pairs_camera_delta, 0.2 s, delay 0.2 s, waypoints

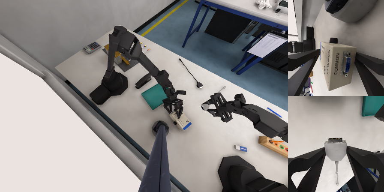R 373 61 573, -16 3 99, -46 -89 -5, 39. L 196 121 603, 31 93 19, -37 -6 93, 66. Camera 646, 0 -42 -91

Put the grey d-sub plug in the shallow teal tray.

R: position x=+0 y=+0 z=+0 rotation rx=+0.2 ry=-0.1 rz=-0.1 grip=-4 | L: position x=-12 y=-13 z=+19 rotation rx=+2.0 ry=-2.9 rz=+0.9 grip=-1
